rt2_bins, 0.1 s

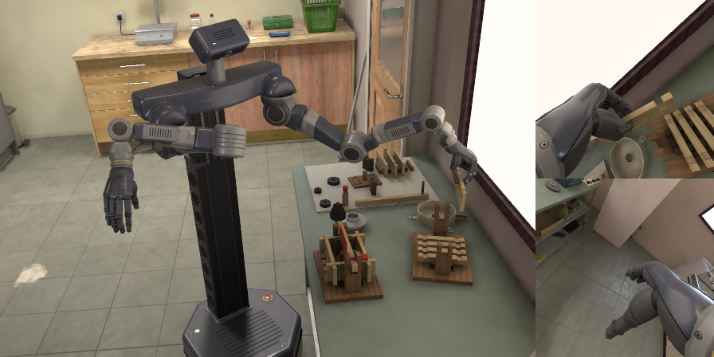R 322 -439 1151, 0 0 -100, 85 -53 0, 96, tips 15 -12 123, 21 106 124, 4 106 125, -13 107 122, -28 104 102. L 599 584 1029, 2 -8 -100, -65 -76 5, 6, tips 15 -36 124, 23 -56 126, 7 -57 125, -11 -42 56, -22 -42 51. Base. Camera 1590 -725 1908, -76 44 -48, 53 85 -7

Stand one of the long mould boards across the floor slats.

0 128 128 128 128 128 128 0 128 128 128 128 128 128 128 128 128 128 128 128 128 128 128 142 115 124 130 127 126 255 128 128 128 128 128 128 128 128 128 128 128 128 128 128 128 128 128 128
